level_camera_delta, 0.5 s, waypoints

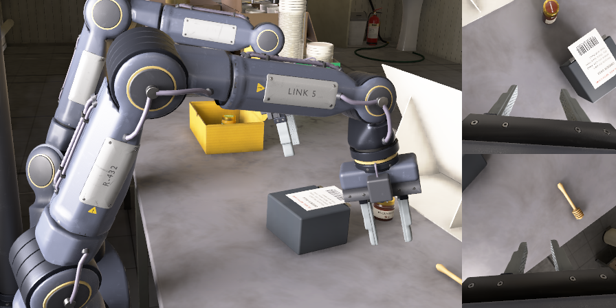R 255 419 798, 27 96 -2, 93 -27 -24, 39. L 136 399 1150, 27 96 -9, -23 -3 -97, 72. Base. Camera 532, 1 35 94, 100 -2 0

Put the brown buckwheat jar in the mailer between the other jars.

R616517494485440491500 L638509461497536487501 B500500500
